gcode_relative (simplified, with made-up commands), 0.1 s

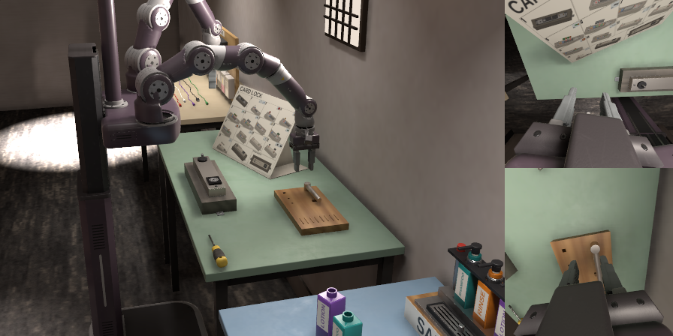R 576 -139 117, 0 -1 -100, 100 0 0, 42. L 352 354 311, -1 -1 -100, -23 -97 1, 46. Base. Camera -113 -2062 938, 23 90 -38, 97 -25 0

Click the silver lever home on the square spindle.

T1 G91 G1 X-0.5 Y0.2 Z0.3
T2 G91 G1 X-0.6 Y0.2 Z0.1
M100 (base) 5.9 1.5 0.0
